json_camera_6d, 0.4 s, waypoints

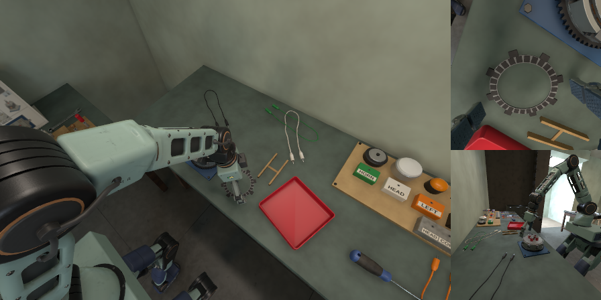R 54 112 721, 29 49 82, -9 -84 53, 138. Base. Camera 689, -9 -53 -84
{"arm": {"position": [0.054, 0.112, 0.721], "rotation": [-0.953, 0.227, 0.200, -0.088, -0.841, 0.534], "gripper": 0.138}, "base": [0.000, 0.000, 0.000]}

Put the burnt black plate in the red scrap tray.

{"arm": {"position": [0.055, 0.118, 0.730], "rotation": [-0.952, 0.234, 0.197, -0.095, -0.840, 0.535], "gripper": 0.138}, "base": [0.000, 0.000, 0.000]}
